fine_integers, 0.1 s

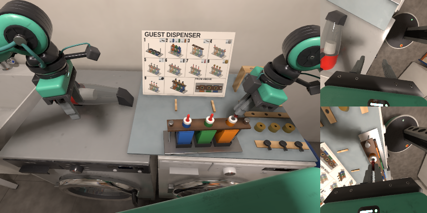R 366 -311 215, 7 24 -97, -95 30 0, 7. L 443 159 251, 0 0 -100, -100 -3 0, 54. Base. Camera 130 -16 569, 64 -13 -76, -20 -98 0
36630,-31060,21497,-17340,23663,2190,680,44281,15858,25108,-22480,21913,49,5400,0,0,0

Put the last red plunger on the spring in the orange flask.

36566,-31009,21300,-17379,23629,2233,0,44268,15807,25132,-22481,21913,44,5400,-1,-4,-1
